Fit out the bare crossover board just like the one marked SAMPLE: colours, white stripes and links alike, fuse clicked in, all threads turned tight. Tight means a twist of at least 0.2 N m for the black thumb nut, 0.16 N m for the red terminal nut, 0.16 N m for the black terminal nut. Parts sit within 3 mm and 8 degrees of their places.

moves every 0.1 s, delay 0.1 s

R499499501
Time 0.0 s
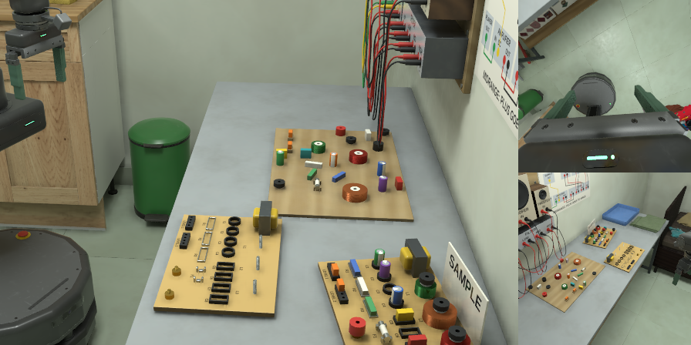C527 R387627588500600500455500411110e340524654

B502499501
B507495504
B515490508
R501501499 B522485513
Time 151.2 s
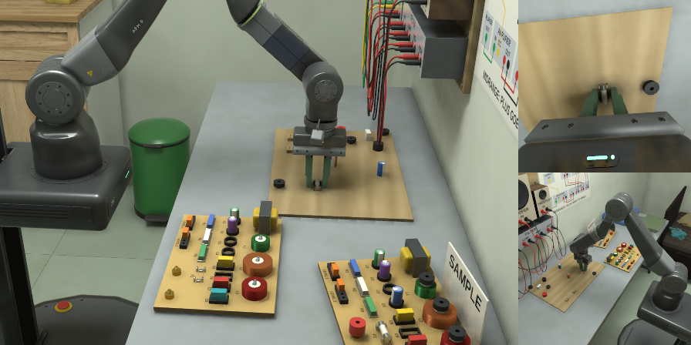C527 R532681585500600500400500507024e473552597

hold
hold
hold
hold
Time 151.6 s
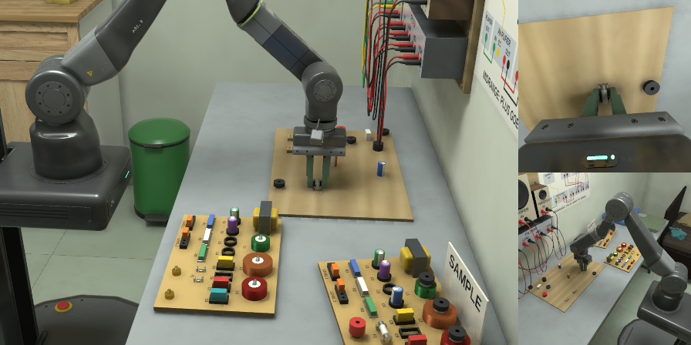C527 R532681585500600500400500507009e473552597

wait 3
R499495500
R499490500
R499484500
R499480499
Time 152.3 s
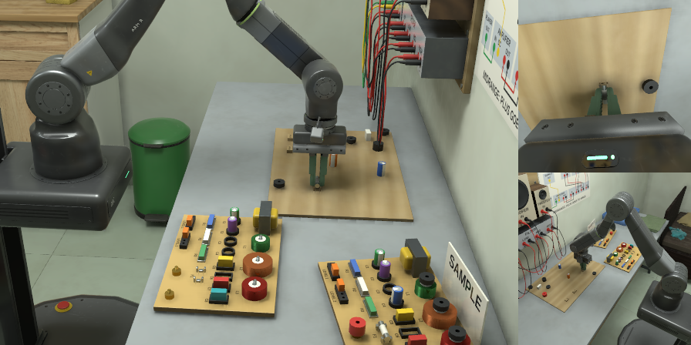C527 R532678585500600500400500507009e471550596

R496474495
R492471488
R481476473
R471485457500500501500
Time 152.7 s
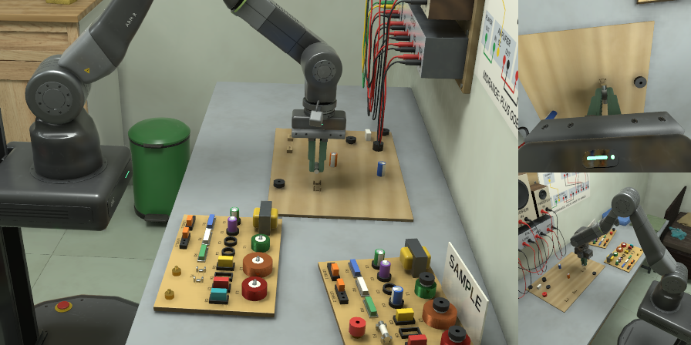C527 R530667581501600500400501507009e463543593

R464493448
R462497445
R462499445
R462500445
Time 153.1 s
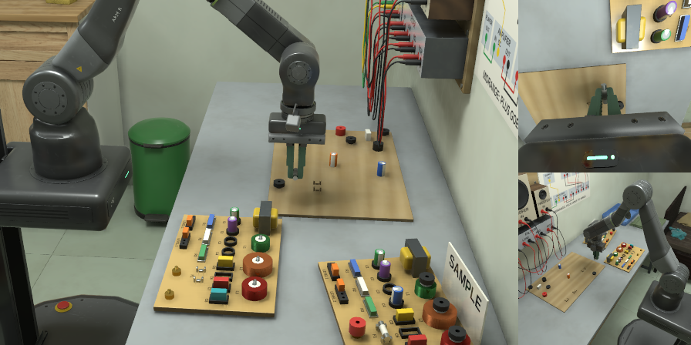C527 R515665559500600500400500507009e455538581

R462500444
R462499444
R462499445
R462499445
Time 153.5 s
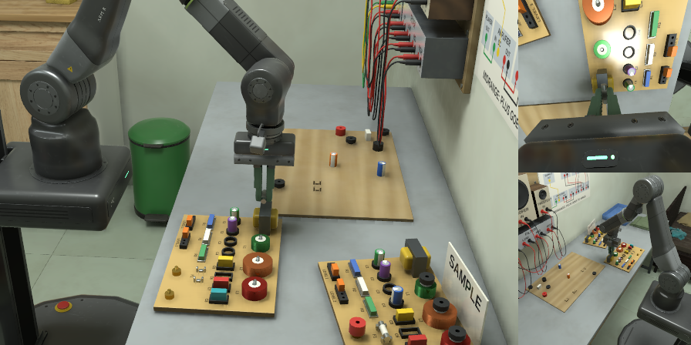C527 R498665535500600500400500507009e449535569

R462500444
R463500445
R465504448
R468509454
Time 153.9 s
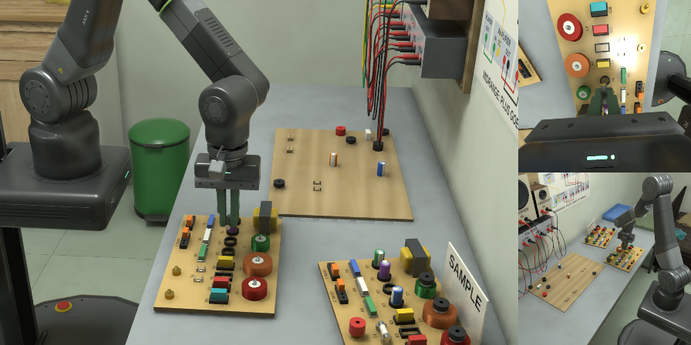C527 R483665512500600500400500507009e443536556

R478518467
R488524481
R495524493
R498519499
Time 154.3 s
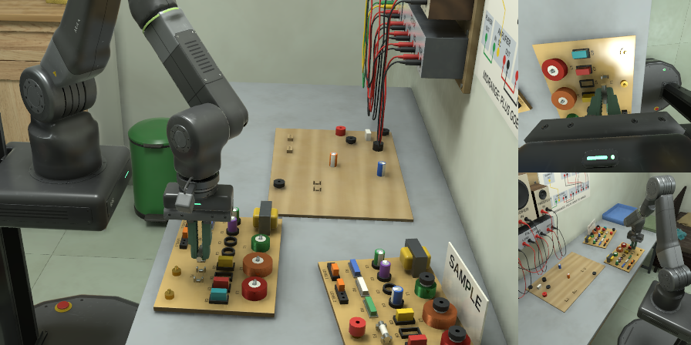C527 R474673500500600500400500507009e445541547

R499511501500501500500
hold
hold
hold
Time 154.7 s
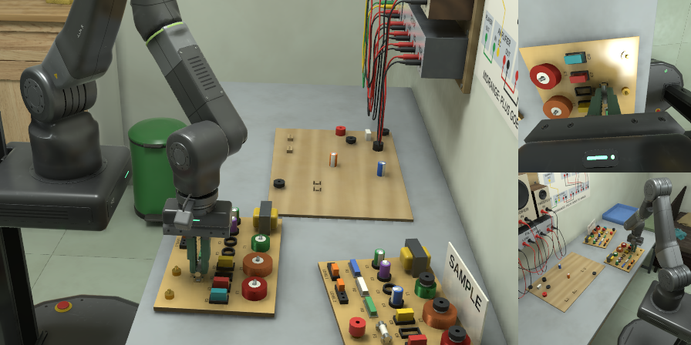C527 R474677499500600500400500507009e446543546

hold
hold
hold
R500499502
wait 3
R499500500
R499502500
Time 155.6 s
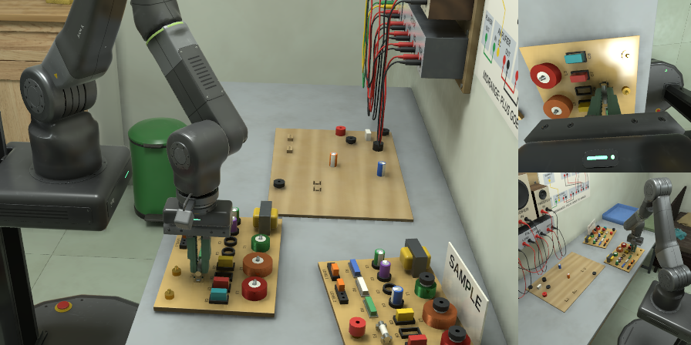C527 R474677500500600500400500507009e447543546

R499503501
R499504501
R499505501
R500505501
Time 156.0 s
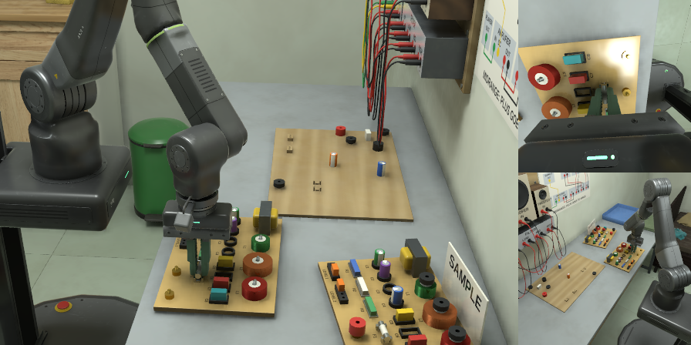C527 R474679500500600500400500507009e447544545

R500506501
R500507501
hold
hold
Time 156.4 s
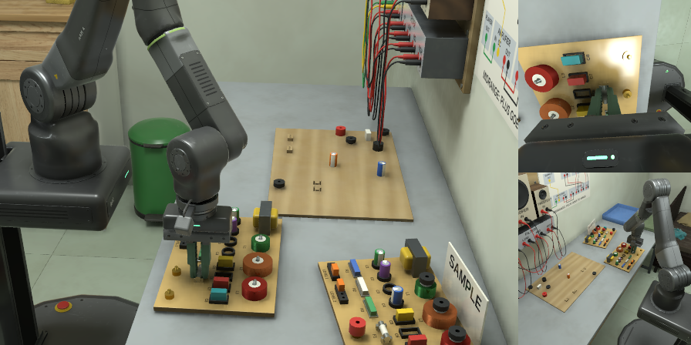C527 R474680500500600500400500507009e448545544

R499501501
R499498501
hold
hold
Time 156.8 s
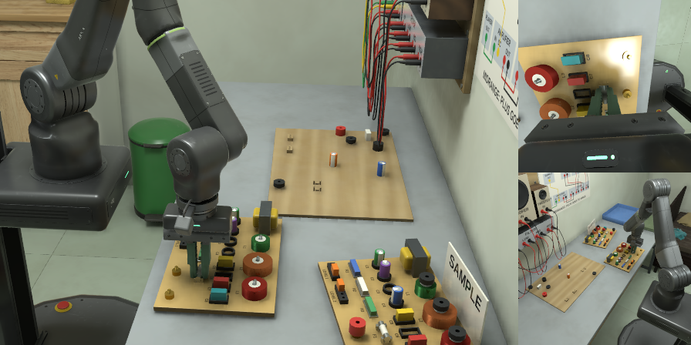C527 R474680500500600500400499507009e448545544

hold
hold
R500498501500500500506
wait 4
R499499501
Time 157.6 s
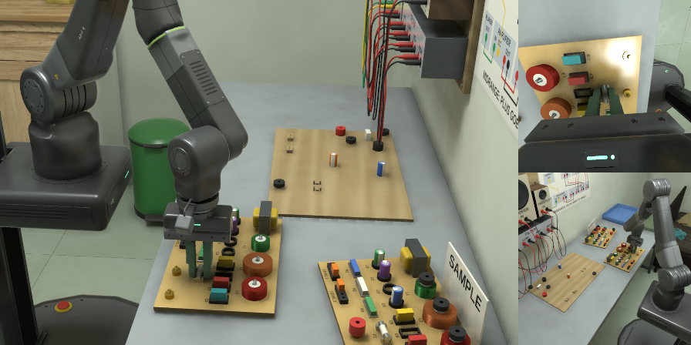C527 R474679500500600500400500507015e448544545

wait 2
R499492501
R499484501
R500477502
R501473506500498500525
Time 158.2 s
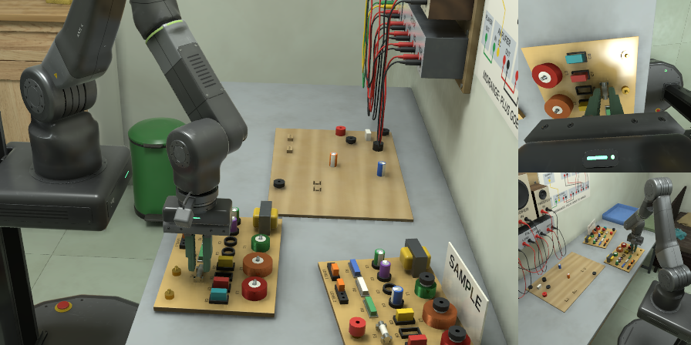C527 R474672500500600500400500507015e445541547

R507474520500493500500
R514478535500486500500
R520486548500477500500
R522494554500470500500
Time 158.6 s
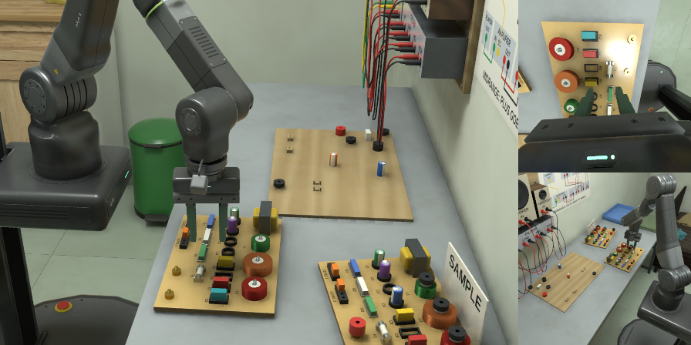C527 R480665513500600500401500487040e442535559

R523499556500467500500
R524500557500467499500
R524500558501467499500
R523499558501467500500
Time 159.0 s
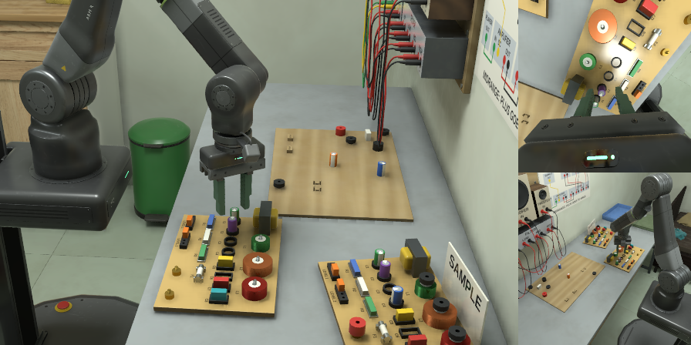C527 R490665537500600500419500442040e445533572

R523499557501467500500
R524500557501467500500
R524500557500467499500
R523500557500467499500
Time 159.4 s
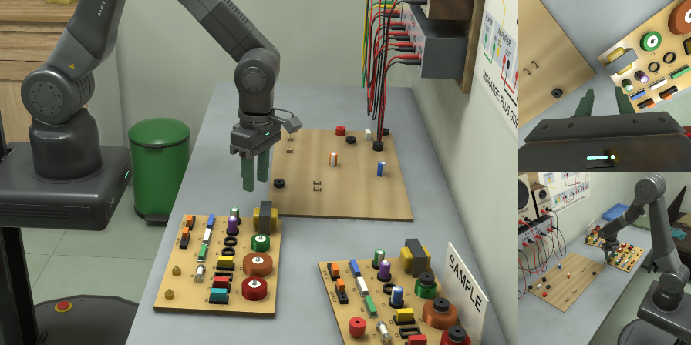C527 R501665561500600499455499410040e448533584

R522502554501469500500
R521506549501472500500
R516515538501481500500
R511521526501491500500
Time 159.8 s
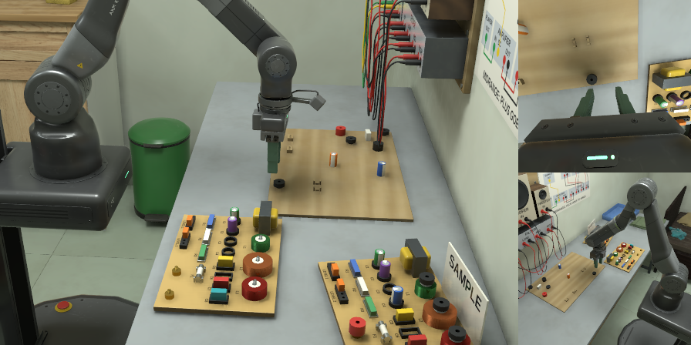C527 R510668582500600499493499400040e454536594

R505522512
R501517504
R499509500
R499503500500500499500
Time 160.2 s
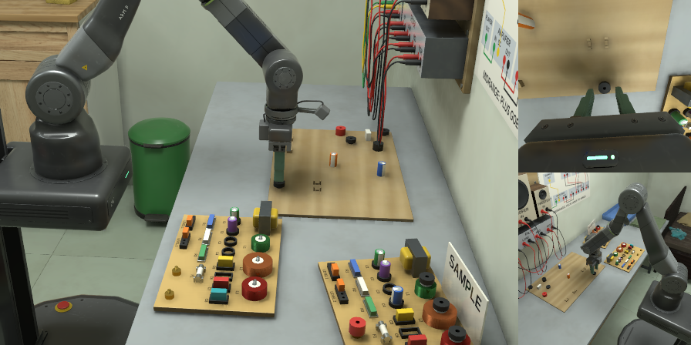C527 R511675585499600500495500400040e460540596

hold
hold
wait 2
R499499499
R499499498
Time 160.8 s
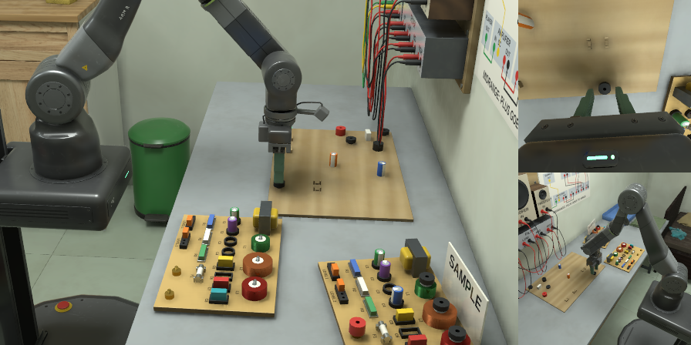C527 R511675585500600500495500400040e459540596

hold
hold
hold
R500506500
R500511501
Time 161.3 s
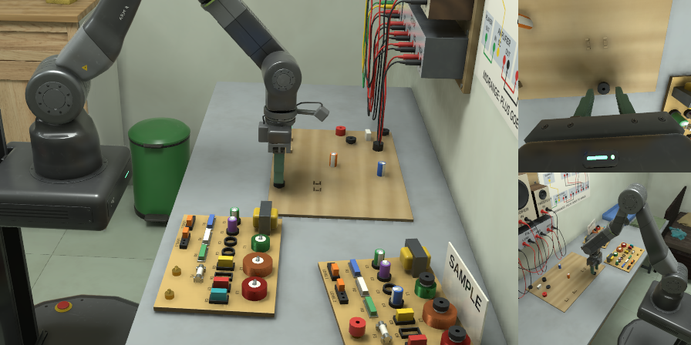C527 R511675584500600500495500400040e460541596

R500513501
R499511500
R499506499
hold
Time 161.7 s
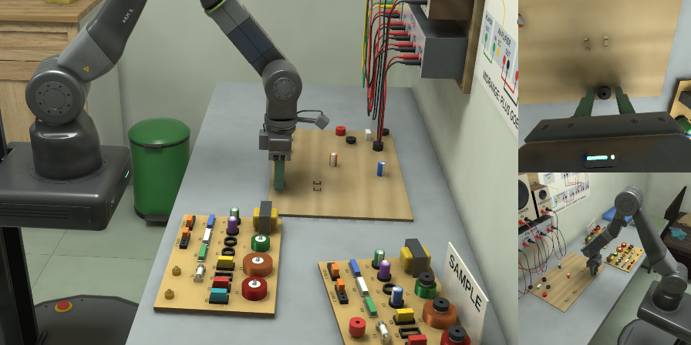C527 R511681585500600500495500400040e464543597

R499500500
R499500500500500500479
hold
hold
hold
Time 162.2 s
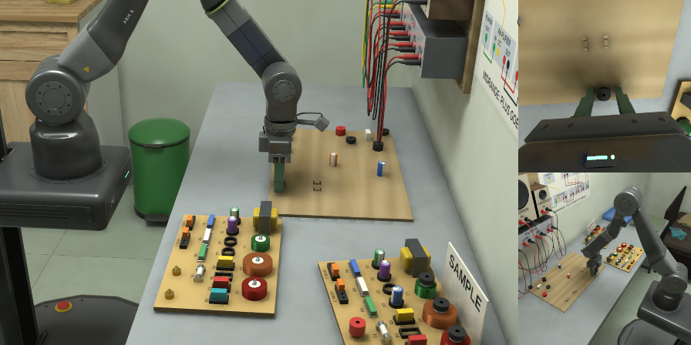C527 R511681585500600500495500400038e464544597

hold
hold
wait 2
R499491500
R499483500
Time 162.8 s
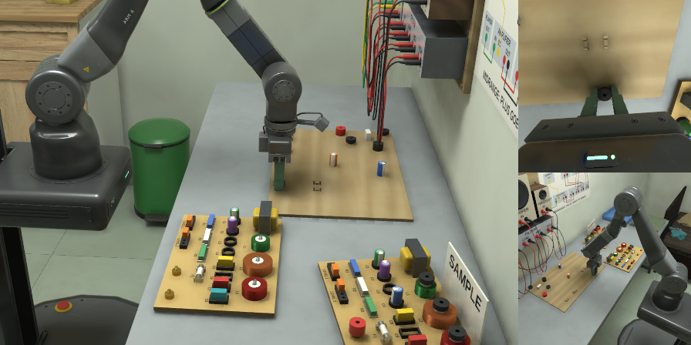C527 R511681585500600500495500400024e463543596

R499475500
R499471497
R497470483500497500500
R495473467500492500500
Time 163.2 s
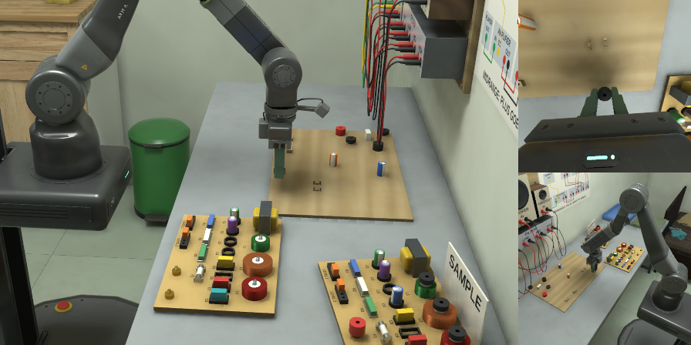C527 R511668582500600500497500400024e455537594

R494483452500486500500
R493493444500480500500
R492498439500477500500
R491499438499477500500
